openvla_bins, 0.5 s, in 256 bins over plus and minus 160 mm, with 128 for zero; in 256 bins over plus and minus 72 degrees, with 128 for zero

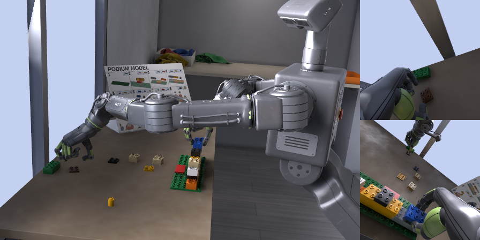R 62 76 1478, -9 97 24, -99 -12 11, 26, tips 15 25 124, 23 65 125, 6 66 124, -10 43 56, -22 42 51. L -342 137 1357, -7 96 28, 96 -2 29, 28, tips 16 -17 107, 16 -77 107, 6 -44 74, -10 -40 66, -22 -39 60. Base. Camera 1293, 6 -96 -27

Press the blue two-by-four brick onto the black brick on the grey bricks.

128 121 127 128 128 128 31 126 112 134 130 136 130 129 134 130 128 128 128 128 128 128 125 147 132 128 128 128 63 128 126 128 128 131 128 129 128 128 128 128 128 128 128 128 128 128 128
